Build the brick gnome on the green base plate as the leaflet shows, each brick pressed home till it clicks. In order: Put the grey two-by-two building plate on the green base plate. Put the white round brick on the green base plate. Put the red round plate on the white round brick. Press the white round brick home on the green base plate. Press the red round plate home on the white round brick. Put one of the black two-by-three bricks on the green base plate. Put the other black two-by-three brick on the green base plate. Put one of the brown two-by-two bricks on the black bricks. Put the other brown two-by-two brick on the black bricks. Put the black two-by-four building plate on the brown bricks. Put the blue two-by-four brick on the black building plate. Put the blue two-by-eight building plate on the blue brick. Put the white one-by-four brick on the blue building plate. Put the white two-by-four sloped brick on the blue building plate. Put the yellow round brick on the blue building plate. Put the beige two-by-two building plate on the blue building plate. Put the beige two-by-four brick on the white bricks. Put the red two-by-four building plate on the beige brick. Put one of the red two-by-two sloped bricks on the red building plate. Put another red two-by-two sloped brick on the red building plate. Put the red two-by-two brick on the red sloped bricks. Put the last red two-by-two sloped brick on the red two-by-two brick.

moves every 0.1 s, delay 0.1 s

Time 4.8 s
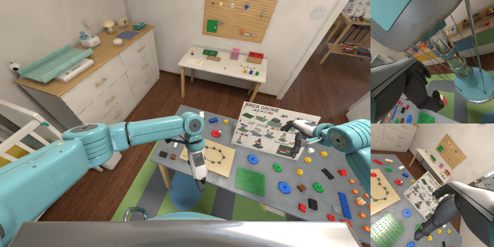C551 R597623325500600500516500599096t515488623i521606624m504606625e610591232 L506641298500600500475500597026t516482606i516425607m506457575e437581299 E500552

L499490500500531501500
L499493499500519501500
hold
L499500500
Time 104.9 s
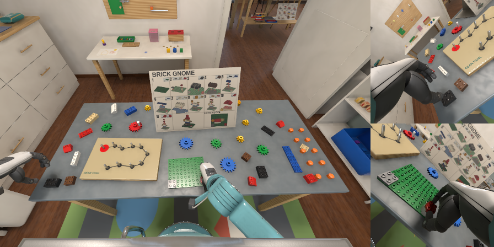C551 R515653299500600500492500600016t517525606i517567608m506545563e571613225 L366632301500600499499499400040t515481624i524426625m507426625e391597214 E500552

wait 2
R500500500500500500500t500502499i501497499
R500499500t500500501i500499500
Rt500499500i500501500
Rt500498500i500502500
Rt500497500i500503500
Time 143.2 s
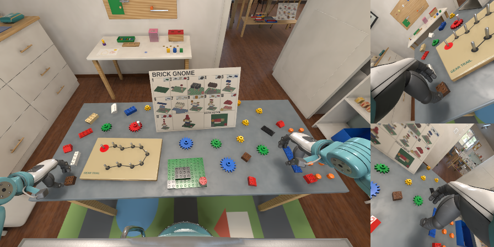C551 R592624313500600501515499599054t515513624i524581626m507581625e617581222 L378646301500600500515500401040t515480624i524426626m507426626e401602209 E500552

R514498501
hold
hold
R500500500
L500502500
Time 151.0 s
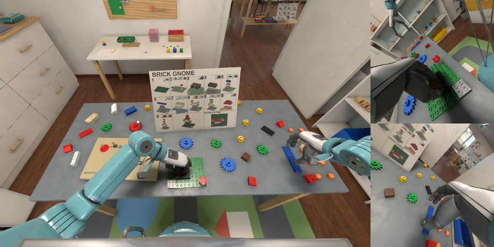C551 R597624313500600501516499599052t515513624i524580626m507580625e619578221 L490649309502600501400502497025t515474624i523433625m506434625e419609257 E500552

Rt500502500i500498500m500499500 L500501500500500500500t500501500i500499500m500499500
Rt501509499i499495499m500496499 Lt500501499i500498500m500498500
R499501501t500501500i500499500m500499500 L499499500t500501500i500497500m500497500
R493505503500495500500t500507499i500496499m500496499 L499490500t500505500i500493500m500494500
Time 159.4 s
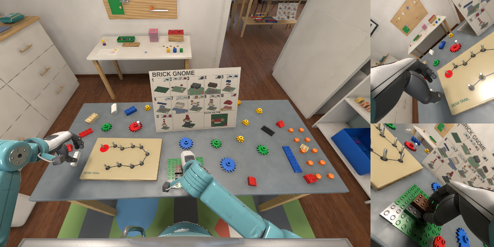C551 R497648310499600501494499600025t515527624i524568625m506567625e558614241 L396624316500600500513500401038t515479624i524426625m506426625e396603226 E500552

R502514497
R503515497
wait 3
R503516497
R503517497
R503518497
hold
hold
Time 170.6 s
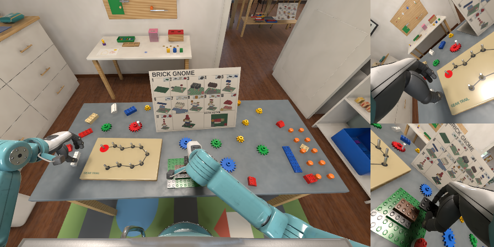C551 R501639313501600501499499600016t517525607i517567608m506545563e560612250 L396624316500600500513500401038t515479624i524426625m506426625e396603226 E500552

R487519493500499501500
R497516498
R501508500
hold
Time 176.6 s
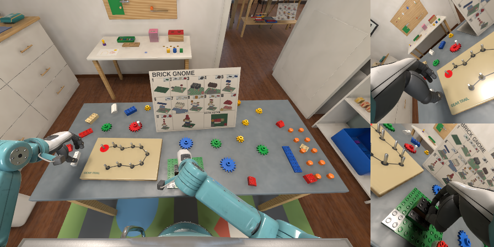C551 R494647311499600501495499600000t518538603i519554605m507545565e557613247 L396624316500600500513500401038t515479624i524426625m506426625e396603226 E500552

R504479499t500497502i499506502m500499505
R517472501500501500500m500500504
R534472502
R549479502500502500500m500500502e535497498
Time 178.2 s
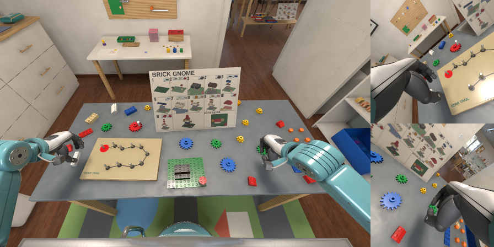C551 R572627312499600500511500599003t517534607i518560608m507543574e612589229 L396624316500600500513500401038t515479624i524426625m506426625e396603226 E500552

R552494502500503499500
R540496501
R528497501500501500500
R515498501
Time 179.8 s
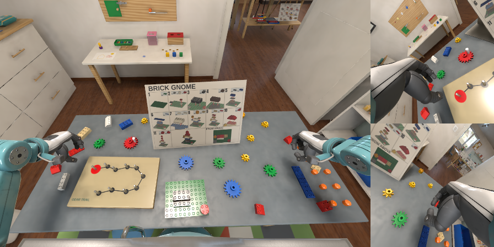C552 R597624313500600500516500599002t517534607i518560608m507543574e621575220 L397624316500600499513499401038t515479624i524426625m506426625e396603224 E500552

hold
hold
hold
hold
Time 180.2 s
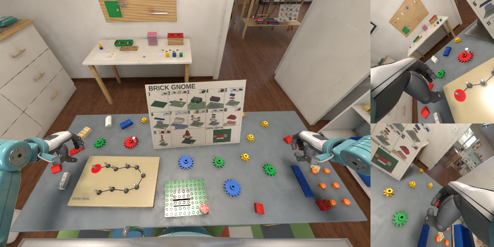C551 R597623313500600500516500599002t517534607i518560608m507543574e621575221 L396624316500600500513500401038t515479624i524426625m506426625e396603226 E500552

hold
hold
L500501502t500501500
L501503508500498500500i500499500
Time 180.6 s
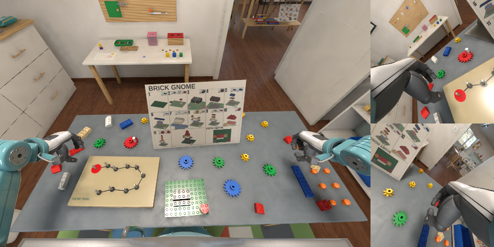C551 R597623313500600500516500599002t517534607i518560608m507543574e621575221 L396624316500600500513500401038t515479624i524426625m506426625e396603226 E500552

L503506516500495500500
L509510530500492500500t500501500
L514512541500489500500
L517513549500486500500
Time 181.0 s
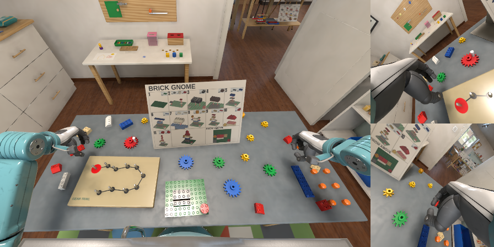C551 R597623313500600500516500599002t517534607i518560608m507543574e621575221 L399627325500600499521499402039t515480624i524426625m506426625e399605233 E500552

L519515553501484500500
L520515555501483500500
L521515556501482500500
L521515556501483501500
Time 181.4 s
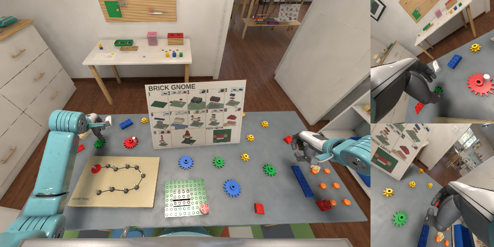C551 R597623313500600500516500599002t517534607i518560608m507543574e621575221 L407633347501600499544499410040t515481624i524425625m506426625e410607254 E500552

L521516554501485501500e525482551
L519517550501488500500e513476547
L516518544501490500500e506473542
L510519529e502479529
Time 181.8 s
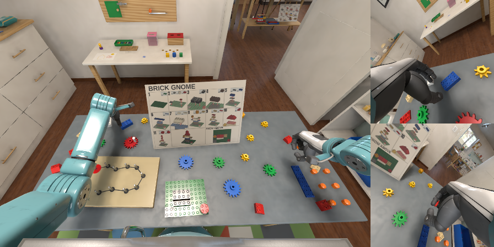C551 R597624313500600500516500599002t517534607i518560608m507543574e621575221 L416640369500600499561499421040t515481624i524425625m506426625e421600275 E500552

L504518515501498500500e502488514
L500512505
hold
hold
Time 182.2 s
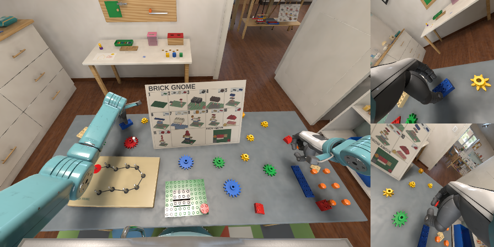C551 R597624313500600500516500599002t517534607i518560608m507543574e621575221 L418646375500600500564500423040t515481624i524425625m506426625e423594284 E500552

hold
L501510500
L501519500
L501521500
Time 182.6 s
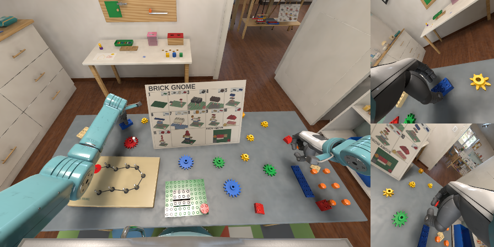C551 R597624313500600500516500599002t517534607i518560608m507543574e621575221 L418649375500600500564500423040t515481624i524425625m506426625e423594284 E500552

L501518500
L501511500
hold
hold
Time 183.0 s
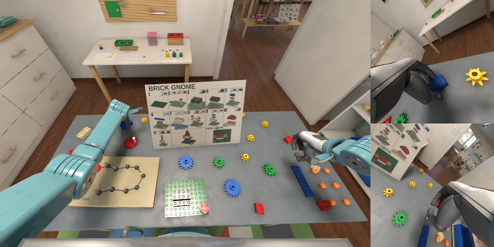C551 R597624313500600500516500599002t517534607i518560608m507543574e621575221 L418655375500600500564500423040t515481624i524425625m506426625e425594284 E500552

Lt500497500i500503500m500503500
Lt500492500i500508500m500509500
Lt500488500i500512500m500512500
Lt500489500i500512500m500512500
Lt500497499i500500499m500501498
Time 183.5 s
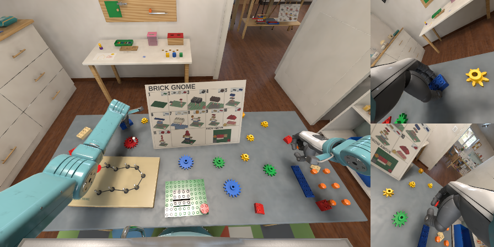C551 R597624313500600500516500599002t517534607i518560608m507543574e621575221 L418655375500600500564500423028t515476625i524433626m507433626e425594284 E500552

Lt501489497i499502498m500503497
Lt502481494i499505497m499506496
Li499507498m499508497
Lt502482495i499510498m499511497
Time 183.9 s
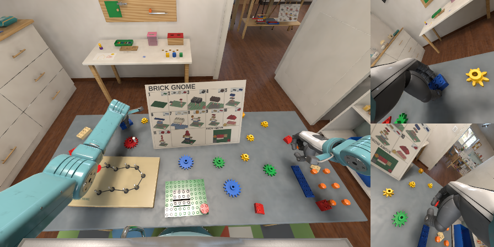C551 R597624313500600500516500599002t517534607i518560608m507543574e621575221 L418655375500600500564500423027t515474624i524432625m506432625e425594284 E500552

hold
Lt501482495
Lm500510496
hold
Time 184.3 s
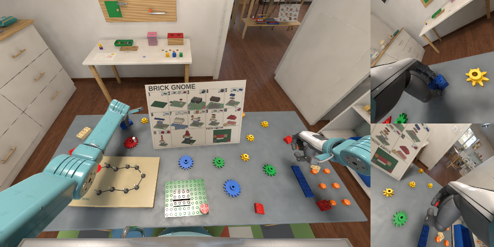C551 R597624313500600500516500599002t517534607i518560608m507543574e621575221 L418655375500600500564500423026t516474624i524433625m506433626e425594284 E500552

L500498500
L500488500
L500476500500501500500
L500460500500502500500
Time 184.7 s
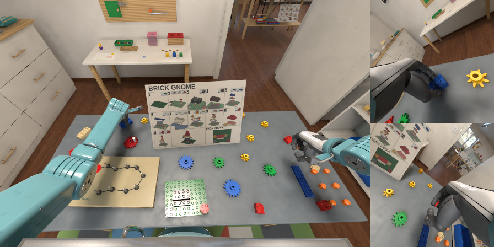C551 R597624313500600500516500599002t517534607i518560608m507543574e621575221 L418652375500600500564500423026t516474624i524433625m506433626e424594284 E500552

L501448498500504500500
L505442489500507500500
L511445477499509500500
L518461462499511500500e484513478
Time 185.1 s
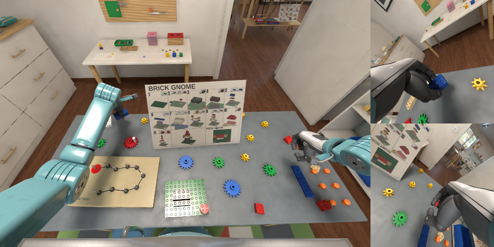C551 R597624313500600500516500599002t517534607i518560608m507543574e621575221 L420630372500600501557501418026t516474624i524433625m506433626e420595282 E500552

L524478450499512500500
L528491442499513500500
L531497441499513500500
L537501445499513500500
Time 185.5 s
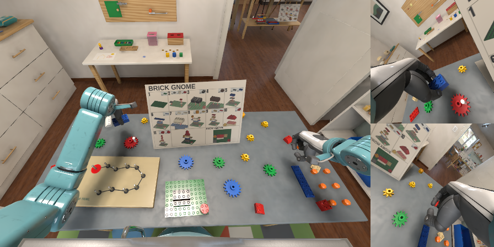C551 R597623313500600500516500599002t517534607i518560608m507543574e621575221 L429621351500600501542501409026t516474624i524433625m506433626e414602269 E500552

L544501452499514500500
L553501462499514500500
L559501472499513499500e518507495
L563501479499512499500
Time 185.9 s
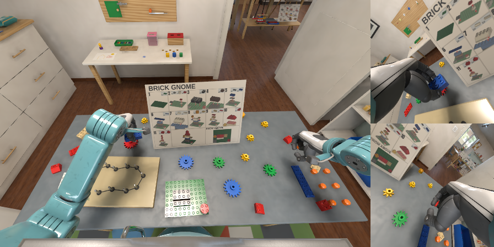C551 R597623313500600500516500599002t517534607i518560608m507543574e621575221 L449621332499600501524501403026t516474624i524433625m506433626e416608257 E500552

L564501484499512500500e524501511
L561504486499510500500e521498513
L554510488499508500500e521499508
L535517492500506499500e514502499
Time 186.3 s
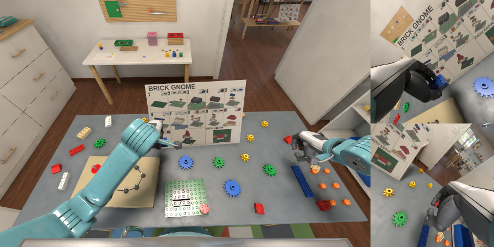C551 R597624313500600500516500599002t517534607i518560608m507543574e621575221 L474623325499600500508500400026t516474624i524433625m506433626e425609260 E500552

L517520496500504499500
L504514499
hold
L500501500
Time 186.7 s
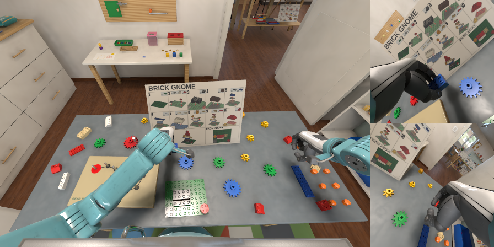C551 R597623313500600500516500599002t517534607i518560608m507543574e621575221 L481629323500600500504500400026t516474624i524433625m506433626e429610258 E500552

hold
L500500500 B499500500
B492497500
B479492500
B465487500
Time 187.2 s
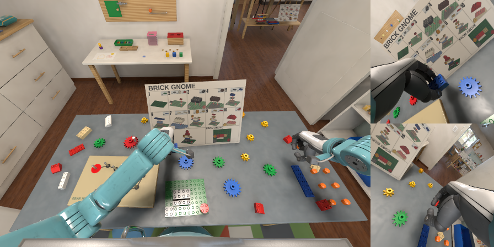C552 R597623313500600500516500599002t517534607i518560608m507543574e622575220 L481629323500600500504500400026t516474624i524433625m506433626e429610257 E500552

B454483499
B448481499
B448481500
B453483500
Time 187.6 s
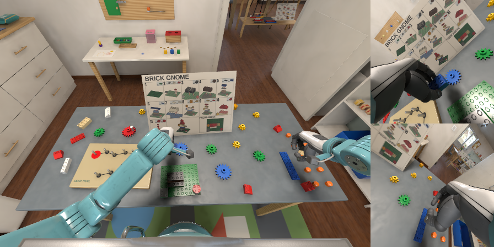C551 R597623313500600500516500599002t517534607i518560608m507543574e621575221 L481629323500600500504500400026t516474624i524433625m506433626e429610258 E500552

B462486499
B474491499
B489496500
hold
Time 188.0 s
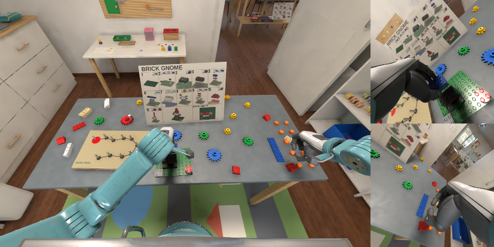C551 R597623313500600501516500599002t517534607i518560608m507543574e621575222 L481629324500600500504500400026t516474624i524433625m506433626e428610259 E500552

hold
hold
hold
hold
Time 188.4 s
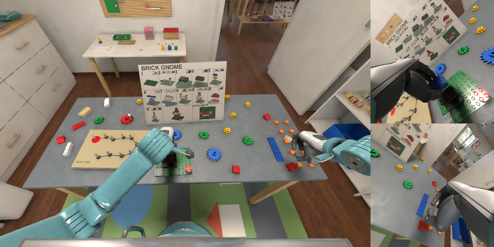C551 R597623313500600500516500599002t517534607i518560608m507543574e621575221 L481629323500600500504500400026t516474624i524433625m506433626e429610258 E500552

hold
L497511499500499500500
L495521498
L495525499500499500500t500482495e488500494
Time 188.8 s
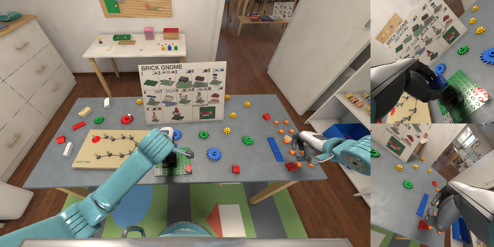C551 R597623313500600500516500599002t517534607i518560608m507543574e621575221 L481630323500600500504500400026t516474624i524433625m506433626e428610257 E500552

L497522500e485498501
L498513500e490498503
L499505499
hold
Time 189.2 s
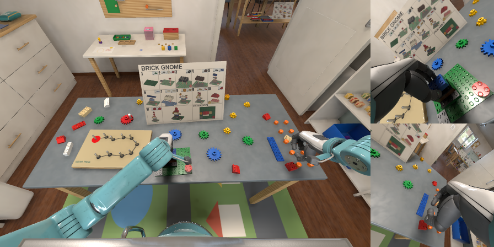C551 R597623313500600500516500599002t517534607i518560608m507543574e621575221 L479639323500600500505500400026t515474624i524433625m506433626e423610256 E500552

hold
hold
hold
L500500501
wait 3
L500502498
